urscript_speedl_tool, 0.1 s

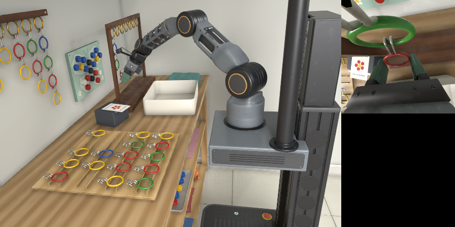R -256 410 1419, -58 81 9, 16 0 99, 54. Base. Camera 580, -3 40 91, 100 7 0

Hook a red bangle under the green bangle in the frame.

speedl(in_tool([0.000, 0.000, 0.000, 0.00, 0.00, 0.00]), a=5)
rq_move(72)
set_base([0.000, 0.000, 0.00])
